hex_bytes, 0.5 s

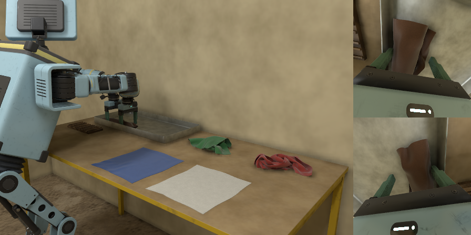R -277 540 1880, 1 100 0, -65 0 -76, 96. L -372 537 1956, 1 100 0, 65 0 76, 95. Base. Camera 1366, 0 26 97, 100 -1 0

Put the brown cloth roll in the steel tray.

8027887B88008008002148028757BD800800800230800800800
